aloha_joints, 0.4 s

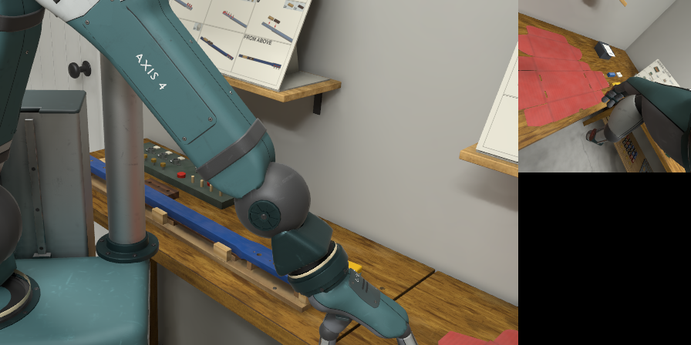R joints -68 9 129 5 0, 220 442 1075, 0 0 -100, 38 93 0, 64, tips 15 7 125, 21 87 126, 4 87 126. Torso joints 709. Base. Camera 733 219 1547, -91 16 -39, 15 99 5
[-1.188, 0.161, 2.249, 0.084, 0.004, 0.67, 0.015, 0.007, 0.125, 0.021, 0.087, 0.126, 0.004, 0.087, 0.126, 0.709, 0.000, 0.000, 0.000]

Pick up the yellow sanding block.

[-1.190, 0.161, 2.250, 0.084, 0.005, 0.67, 0.015, 0.007, 0.125, 0.021, 0.087, 0.126, 0.004, 0.087, 0.126, 0.709, 0.001, 0.000, 0.095]
